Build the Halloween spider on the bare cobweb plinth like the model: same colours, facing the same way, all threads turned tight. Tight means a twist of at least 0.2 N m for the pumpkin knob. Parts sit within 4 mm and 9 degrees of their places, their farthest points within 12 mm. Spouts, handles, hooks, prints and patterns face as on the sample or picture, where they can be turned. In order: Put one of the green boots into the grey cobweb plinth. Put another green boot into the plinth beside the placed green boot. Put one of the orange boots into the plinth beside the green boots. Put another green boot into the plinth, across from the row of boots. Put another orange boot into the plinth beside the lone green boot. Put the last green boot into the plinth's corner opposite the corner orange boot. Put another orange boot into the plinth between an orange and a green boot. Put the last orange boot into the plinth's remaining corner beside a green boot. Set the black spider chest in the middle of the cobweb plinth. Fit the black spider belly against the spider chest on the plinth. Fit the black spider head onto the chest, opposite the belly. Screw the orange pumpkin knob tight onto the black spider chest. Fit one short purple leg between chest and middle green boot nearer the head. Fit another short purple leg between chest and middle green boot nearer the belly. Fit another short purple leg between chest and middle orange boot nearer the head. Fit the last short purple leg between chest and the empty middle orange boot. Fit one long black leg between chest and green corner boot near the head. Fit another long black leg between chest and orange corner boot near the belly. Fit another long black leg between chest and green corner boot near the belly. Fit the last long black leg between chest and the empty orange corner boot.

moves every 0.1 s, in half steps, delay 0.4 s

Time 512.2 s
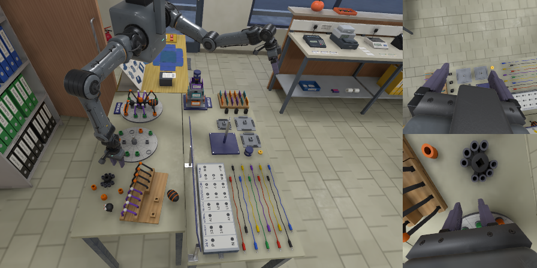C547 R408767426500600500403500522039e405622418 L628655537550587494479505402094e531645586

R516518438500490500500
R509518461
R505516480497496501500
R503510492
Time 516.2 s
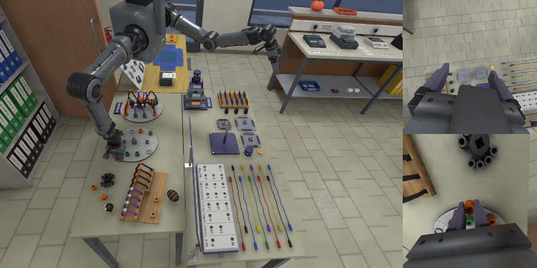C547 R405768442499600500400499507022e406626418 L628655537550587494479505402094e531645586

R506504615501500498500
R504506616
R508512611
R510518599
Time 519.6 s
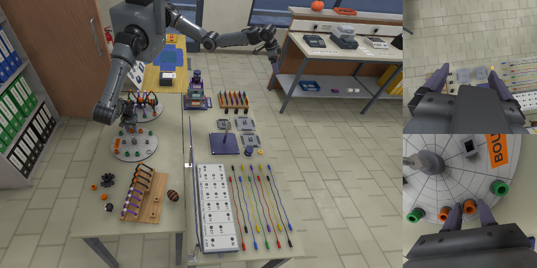C547 R406777507500600500400500507039e409672435 L628655537550587494479505402094e531645586

R476482407500508500500
R472486393500508500500
R471492384500510500500
R471494384500512500500
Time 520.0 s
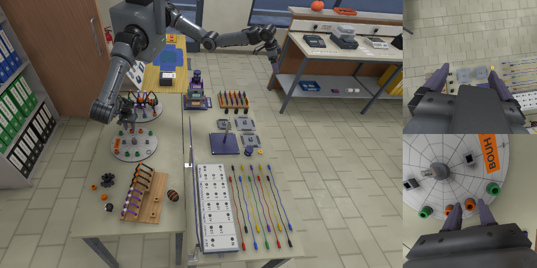C547 R405770502500600500400500509039e407665430 L628655538550587494479505402094e531645586

R471496384500512500500
R468498385500510500500
R470500386500510500500
R471502384500510500500
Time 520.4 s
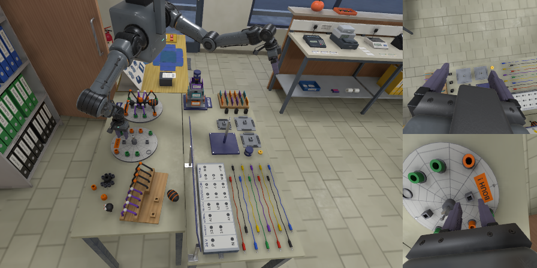C547 R399767479500600500401500516039e405645421 L628655537550587494479505402094e531645586

R471502384500510500500
R470504386500510500500
R469506383499510502500
R470508386499510502500
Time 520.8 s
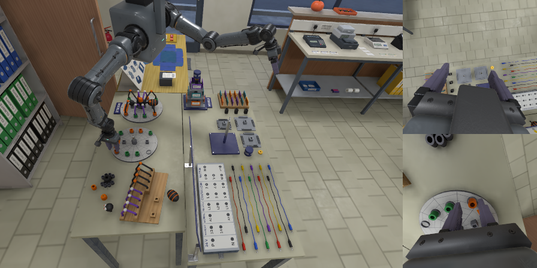C547 R392766454500600500403500524039e405629419 L628655537550587494479505402094e531645586

R471510390500510500500
R474514398500510500500
R479516414500508500500
R485518435498506499500
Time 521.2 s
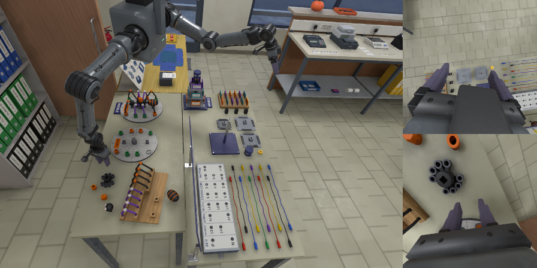C547 R386767427500600500405500532039e405625418 L628655537550587494479505402094e531645586

R488518462
R494516481500502500500
R498510493
hold
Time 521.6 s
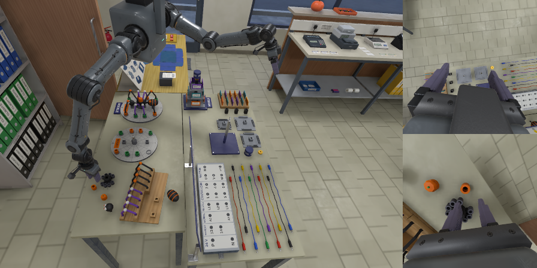C547 R380770405500600501408500539039e405630419 L628655537550587494479505402094e531645586

hold
R501508498
R503516499
R504526501
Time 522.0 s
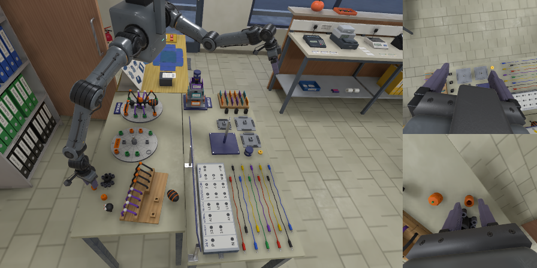C547 R378773399500600501409500541039e405635419 L628655537550587494479505402094e531645586

R502532501
R500528500e508530507
R500518500
R503508499
